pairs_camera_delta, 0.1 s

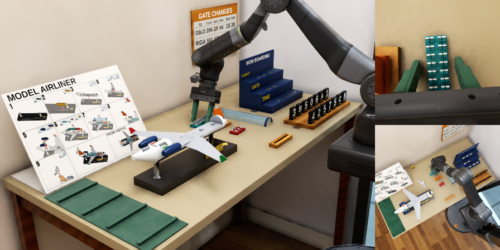R 50 -20 1676, -19 98 1, -82 -17 54, 54. Base. Camera 596, -4 -93 -36

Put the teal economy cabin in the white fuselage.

position x=+0 y=+0 z=+0 rotation rx=+0.4 ry=-0.1 rz=+0.1 grip=-40 | base forward=+0 left=+0 turn_left=+0.0
